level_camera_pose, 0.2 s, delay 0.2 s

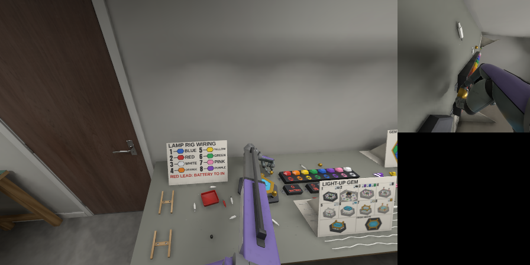R 535 801 639, 26 60 -75, 94 0 33, 4, tips 15 29 122, 16 63 122, 7 33 70, -8 29 64, -17 31 57. Base. Camera 1703, 0 57 82, 100 0 0
R634700410526560425594500533004t500500500i500500500m500500500r500500500l500500500 B500500500

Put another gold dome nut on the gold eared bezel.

R634702409526560425594500533000t501512496i501490498r500500498l501500501
